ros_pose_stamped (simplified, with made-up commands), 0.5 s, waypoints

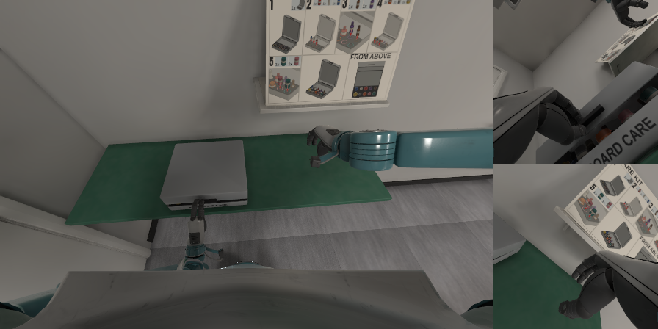R 455 -213 264, 20 0 -98, 98 1 20, 49, tips 15 15 125, 21 79 125, 4 79 125. L 357 168 81, 98 7 -17, -16 -1 -99, 4, tips 15 -37 123, 21 -55 125, 5 -56 124. Base. Camera 114 -1 662, 59 0 -81, 0 -100 0
right_pose: {position: {x: 0.4548, y: -0.2134, z: 0.2642}, orientation: {x: 0.701, y: 0.706, z: 0.073, w: 0.071}}
right_gripper: {position: 0.0492}
right_thumb: {thumb_x: 0.0149, thumb_y: 0.0147, thumb_z: 0.1246}
right_index: {index_x: 0.0209, index_y: 0.0788, index_z: 0.1250}
right_middle: {middle_x: 0.0039, middle_y: 0.0790, middle_z: 0.1255}
left_pose: {position: {x: 0.3569, y: 0.1682, z: 0.0810}, orientation: {x: -0.559, y: 0.520, z: -0.441, w: 0.472}}
left_gripper: {position: 0.0037}
left_thumb: {thumb_x: 0.0152, thumb_y: -0.0367, thumb_z: 0.1233}
left_index: {index_x: 0.0209, index_y: -0.0546, index_z: 0.1246}
left_middle: {middle_x: 0.0047, middle_y: -0.0560, middle_z: 0.1244}
base: {forward: 0.0000, left: 0.0000, turn_left: 0.000}

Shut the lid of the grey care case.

right_pose: {position: {x: 0.4550, y: -0.2132, z: 0.2641}, orientation: {x: 0.701, y: 0.706, z: 0.073, w: 0.071}}
right_thumb: {thumb_x: 0.0151, thumb_y: 0.0148, thumb_z: 0.1245}
right_index: {index_x: 0.0209, index_y: 0.0789, index_z: 0.1250}
right_middle: {middle_x: 0.0040, middle_y: 0.0791, middle_z: 0.1254}
left_pose: {position: {x: 0.3572, y: 0.1694, z: 0.0744}, orientation: {x: -0.559, y: 0.516, z: -0.443, w: 0.476}}
left_gripper: {position: 0.0000}
left_thumb: {thumb_x: 0.0155, thumb_y: -0.0494, thumb_z: 0.1186}
left_index: {index_x: 0.0203, index_y: -0.0475, index_z: 0.1215}
left_middle: {middle_x: 0.0047, middle_y: -0.0546, middle_z: 0.1239}
